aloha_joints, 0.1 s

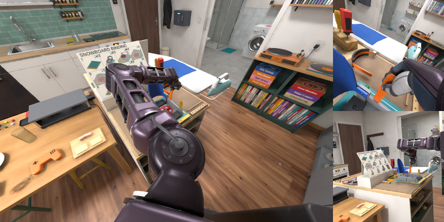R joints 96 40 105 92 -62 -40 -19, 160 -707 167, 30 -17 -94, -55 -84 -2, 0, tips 13 34 104, 20 47 105, 6 45 106, -8 36 47, -18 35 43. Torso joints 748. Base. Head -78 46. Camera 66 -81 610, 14 -68 -72, -98 -20 0
[1.680, 0.692, 1.831, 1.607, -1.077, -0.699, -0.340, 0.00, 0.013, 0.034, 0.104, 0.020, 0.047, 0.105, 0.006, 0.045, 0.106, -0.008, 0.036, 0.047, -0.018, 0.035, 0.043, 0.748, 0.000, 0.000, 0.000, -1.365, 0.804]

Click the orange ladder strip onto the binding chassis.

[1.715, 0.686, 1.800, 1.615, -1.112, -0.705, -0.328, 0.01, 0.013, 0.044, 0.101, 0.019, 0.040, 0.103, 0.005, 0.037, 0.103, -0.008, 0.035, 0.048, -0.018, 0.035, 0.043, 0.746, 0.000, 0.000, 0.000, -1.364, 0.804]
